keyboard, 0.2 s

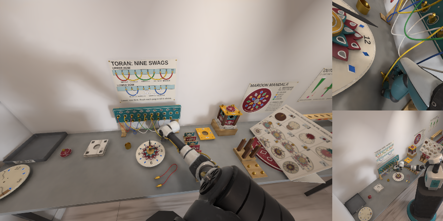R -23 713 617, 12 98 17, -82 0 57, 12, tips 18 28 107, 18 66 108, 6 43 74, -10 40 67, -21 39 60. Base. Head -45 35. Camera 717, 0 58 82, 100 0 0

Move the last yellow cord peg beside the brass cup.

> f1 i4 l3
